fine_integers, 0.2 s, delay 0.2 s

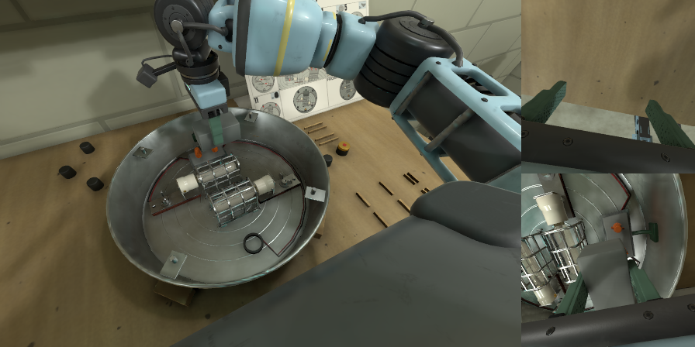R 564 -96 107, 0 0 -100, 100 4 0, 51. L 342 412 149, 0 -1 -100, 0 -100 1, 110. Base. Head -26 52. Camera 193 -33 414, 56 -27 -78, -43 -90 0
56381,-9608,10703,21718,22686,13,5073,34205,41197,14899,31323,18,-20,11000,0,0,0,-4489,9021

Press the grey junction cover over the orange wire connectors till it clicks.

58764,-6554,5670,21700,22629,98,4091,34220,41182,14903,31309,17,-12,11000,-1,-3,-1,-4473,9016
